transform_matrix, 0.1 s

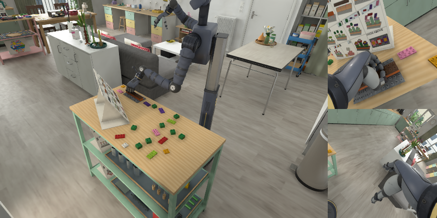R 456 -170 465, 0 0 -100, 100 0 0, 96, tips 15 -12 123, 21 106 124, 4 106 125, -13 107 122, -28 104 102. L 518 328 28, 19 -7 -98, -37 -93 0, 0, tips 18 -35 105, 19 -53 105, 7 -44 74, -10 -40 66, -22 -39 60. Base. Camera -294 1599 893, 30 -76 -57, -92 -38 3
right matrix: 0.001 1.000 0.003 0.456 1.000 -0.001 0.002 -0.170 0.002 0.003 -1.000 0.465; gripper: 0.096; thumb: 0.015 -0.012 0.123; index: 0.021 0.106 0.124; middle: 0.004 0.106 0.125; ring: -0.013 0.107 0.122; little: -0.028 0.104 0.102
left matrix: 0.908 -0.375 0.188 0.518 -0.368 -0.927 -0.071 0.328 0.201 -0.004 -0.980 0.028; gripper: 0.000; thumb: 0.018 -0.035 0.105; index: 0.019 -0.053 0.105; middle: 0.007 -0.044 0.074; ring: -0.010 -0.040 0.066; little: -0.022 -0.039 0.060
base: 0.000 0.000 0.000

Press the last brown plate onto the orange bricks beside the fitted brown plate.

right matrix: 0.001 1.000 0.000 0.460 1.000 -0.001 0.000 -0.167 0.000 0.000 -1.000 0.464
left matrix: 0.912 -0.377 0.162 0.515 -0.368 -0.926 -0.080 0.327 0.181 0.013 -0.983 -0.002; thumb: 0.017 -0.037 0.106; index: 0.019 -0.051 0.107; middle: 0.007 -0.044 0.075; little: -0.021 -0.039 0.060
